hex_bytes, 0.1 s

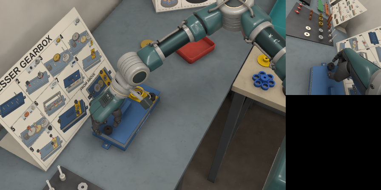R -106 966 615, 0 100 0, -86 0 -51, 24, tips 15 20 125, 15 74 125, 6 44 73, -10 42 64, -21 39 58. Base. Camera 1043, 0 79 61, 100 0 0

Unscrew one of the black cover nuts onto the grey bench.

8047FE804803802979C20800800800800800800800800800800800800800800800800800800
